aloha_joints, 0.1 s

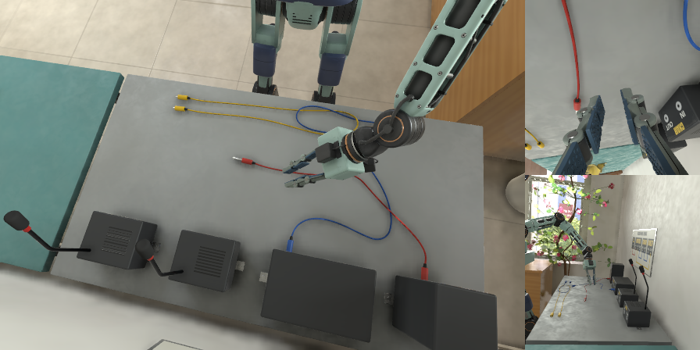R joints -56 68 -42 94 1 36 104, 558 62 92, 21 -60 -77, 95 33 1, 25. Torso joints 416. Base. Camera 750 66 761, -26 -11 -96, -21 98 -6
[-0.974, 1.181, -0.738, 1.632, 0.010, 0.637, 1.807, 0.18, 0.416, 0.000, 0.000, 0.000]

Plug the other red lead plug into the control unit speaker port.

[-0.902, 1.195, -0.744, 1.650, 0.057, 0.668, 1.840, 0.18, 0.416, 0.000, 0.000, 0.000]
